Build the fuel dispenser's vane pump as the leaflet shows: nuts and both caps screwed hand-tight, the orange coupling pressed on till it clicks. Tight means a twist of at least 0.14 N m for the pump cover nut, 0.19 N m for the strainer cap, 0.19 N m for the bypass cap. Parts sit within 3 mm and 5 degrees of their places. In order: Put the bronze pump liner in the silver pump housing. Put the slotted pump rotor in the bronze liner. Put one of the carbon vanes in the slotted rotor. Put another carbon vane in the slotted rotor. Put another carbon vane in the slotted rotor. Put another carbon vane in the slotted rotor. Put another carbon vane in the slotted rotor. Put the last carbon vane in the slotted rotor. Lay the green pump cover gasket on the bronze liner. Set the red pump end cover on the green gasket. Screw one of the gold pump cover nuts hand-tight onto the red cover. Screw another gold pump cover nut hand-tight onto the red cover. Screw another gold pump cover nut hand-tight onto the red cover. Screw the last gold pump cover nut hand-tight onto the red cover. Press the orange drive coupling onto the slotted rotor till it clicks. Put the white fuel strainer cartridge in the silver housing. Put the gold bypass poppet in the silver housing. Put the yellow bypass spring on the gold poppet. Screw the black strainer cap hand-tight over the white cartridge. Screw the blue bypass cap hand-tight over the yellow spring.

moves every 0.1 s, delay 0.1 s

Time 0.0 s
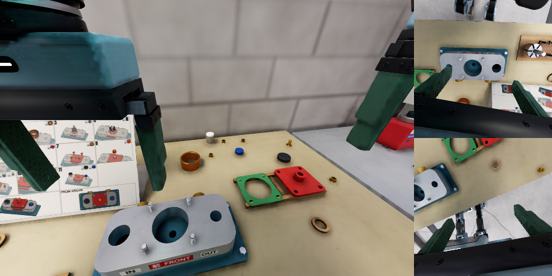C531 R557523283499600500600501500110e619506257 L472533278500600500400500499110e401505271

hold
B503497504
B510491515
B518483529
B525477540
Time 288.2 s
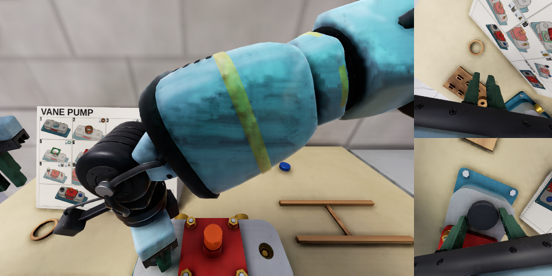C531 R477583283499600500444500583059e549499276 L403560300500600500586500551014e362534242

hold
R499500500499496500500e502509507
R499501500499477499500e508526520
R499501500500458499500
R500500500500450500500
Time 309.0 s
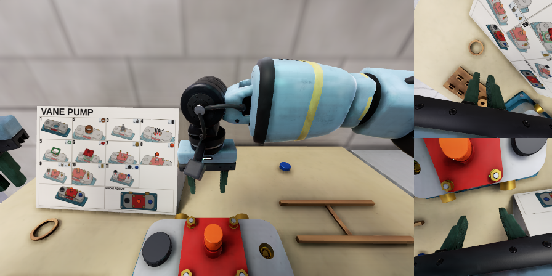C531 R503574312500600500400500493059e574517288 L403560300500600500586500551014e362533242

R539504534500470499500
R540505533500470499500
R541506532500471499500
R541506531501471500500e520509497
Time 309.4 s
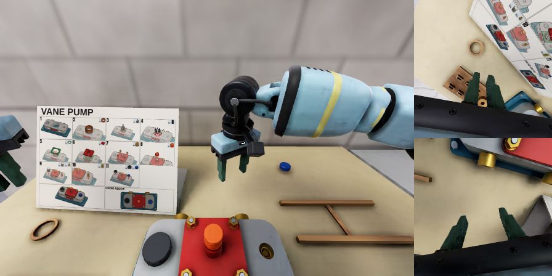C531 R520576327501600500413500450059e585524288 L403560300500600500586500551014e362533242

R542506530500471500500e520508495
R543507528500471499500
R543509527500471499500
R543508526500471500500
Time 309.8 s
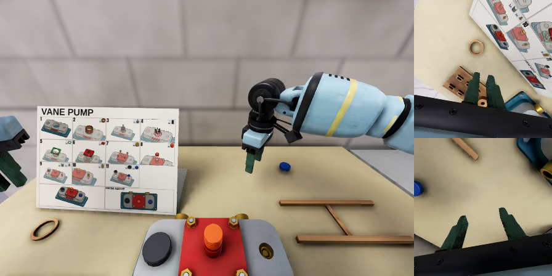C531 R539579340501600500443501418059e593529287 L403560300500600500586500551014e362534242

R545509525500471500500
R545510524500471499500
R545512523500471499500
R544513521500471499500
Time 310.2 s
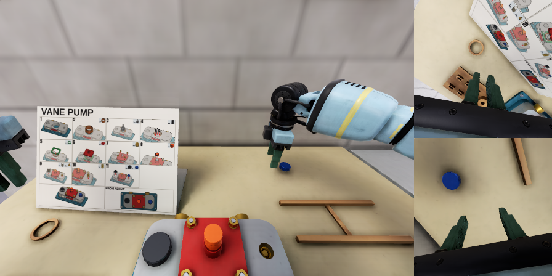C531 R559584351500600500484500401059e599534285 L403560300500600500586500551014e362534242

R541515518500472499500
R531516514500477500500
R521515509500484500500
R510509504500492499500
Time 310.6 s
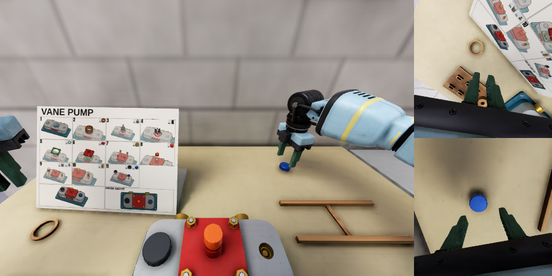C531 R574591358500600500521500402059e601539285 L403560300500600500586500551014e362534242

hold
hold
R500500500501500500500
R500500500
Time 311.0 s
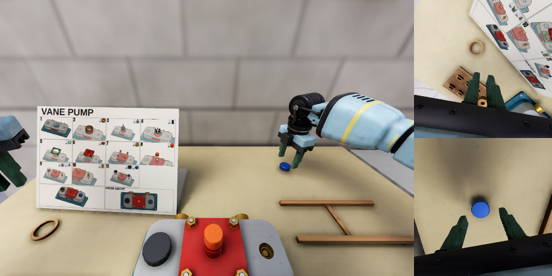C531 R576592358501600500525500403059e601540286 L403560300500600500586500551014e362534242

hold
hold
hold
R500508503499499501500
R501517505
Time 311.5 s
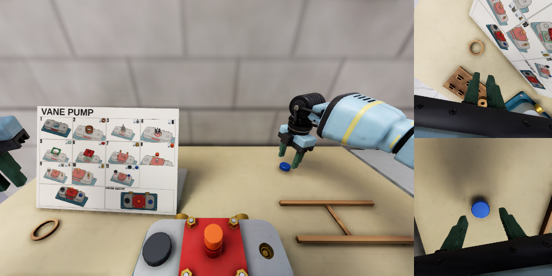C531 R576592359500600501525501403059e601540285 L403560300500600500586500551014e362534242

R501521504
R500518501
R499510500
hold
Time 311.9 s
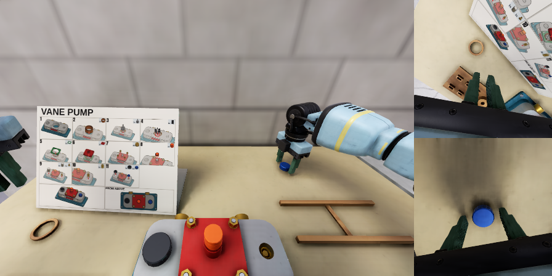C531 R576600360500600500526500403059e600544286 L403560300500600500586500551014e362534242

hold
R500500499499500500460
R500500499499500500460
R500500500500500500460
R500500500500500500460
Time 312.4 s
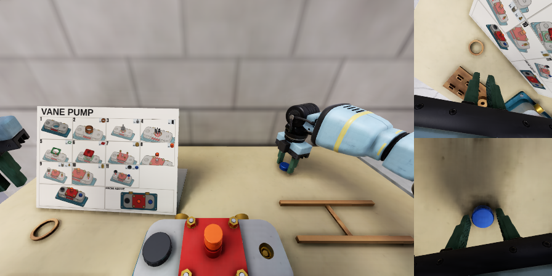C531 R576601360500600499526499403040e599544287 L403560300500600500586500551014e362534242

hold
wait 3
R497489495500493500500
R493479488500484500500
R485474476500474500500e517483490
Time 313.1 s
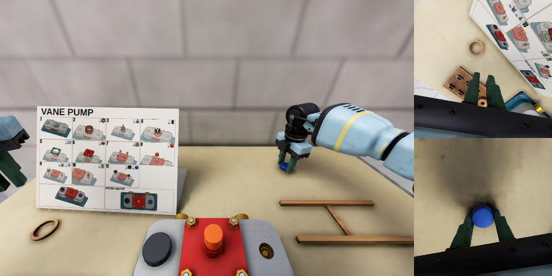C531 R576599359500600499530499405037e600543286 L403560300500600500586500551014e362534242

R478476464500465500500e523483485
R474480458500461501500
R472483455499460501500
R472485455498460500500
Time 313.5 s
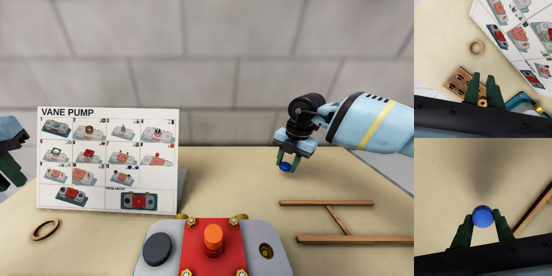C531 R567589345499600501571501430037e609537280 L403560300500600500586500551014e362534242

R472486455499460500500
R472487454499460501500
R472488453499459500500e503493496
R471489454499460500500e500492498
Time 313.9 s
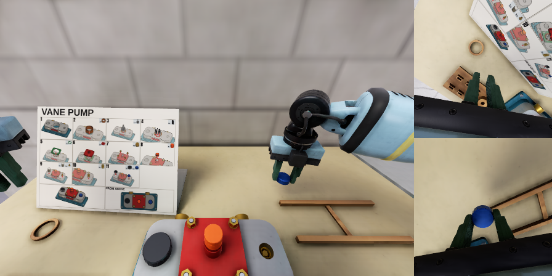C531 R555583325499600500599501484037e614535276 L403560300500600500586500551014e362534242

R471490454499460501500e498494500
R471490454499460501500e495496503
R471490454499459500500e490494506
R471493454499460500500e487494508
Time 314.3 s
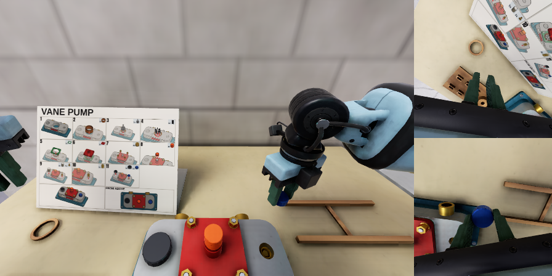C531 R543578305499600500590501543037e614532276 L403560300500600500586500551014e362534242

R473494456499463500500e484496510
R478497465499470500500e486496509
R484501475499478500500
R492501488499488500500
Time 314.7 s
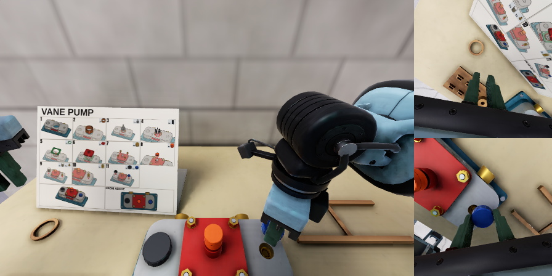C531 R532575286499600499554501584037e608530280 L403560300500600500586500551014e362534242

hold
R500500500
hold
R500502500
